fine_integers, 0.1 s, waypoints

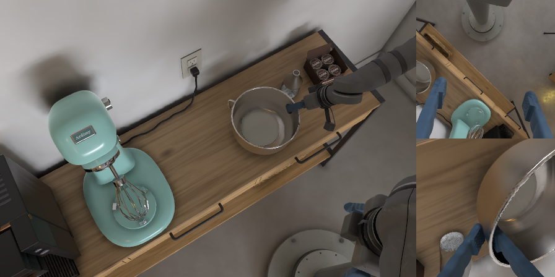R 465 -402 110, 48 -4 -88, 63 72 31, 4. L 325 102 606, 0 0 -100, 0 100 0, 124. Camera 513 258 1255, 14 -36 -92, -93 -38 1
46450,-40172,10984,10109,24533,2034,424,32483,10186,60623,30,-31412,42,12400

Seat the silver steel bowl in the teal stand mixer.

46367,-40174,11070,10103,24519,2073,0,32462,10208,60627,28,-31414,43,12400
